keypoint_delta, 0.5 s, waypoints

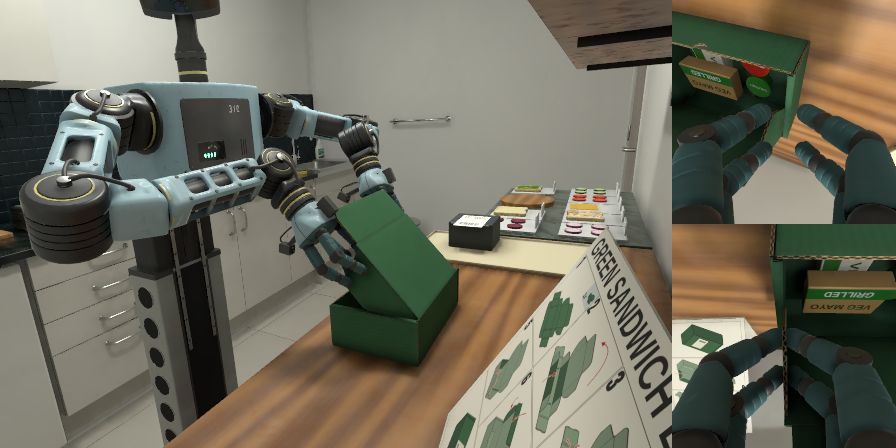R 15 248 629, 59 72 -36, 50 2 87, 0, tips 19 -6 130, 19 7 130, -19 7 131, -19 -5 131. L 106 241 860, 28 83 -47, 44 32 84, 20, tips 19 18 131, 19 -18 131, -19 -18 131, -19 18 131. Base. Camera 1247, -2 25 97, 100 6 0

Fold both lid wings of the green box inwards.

R500500500500500500500501500t500523486i500467476m500465473r500534474 L591516526377490450408454453i500499500m500499500r500501500
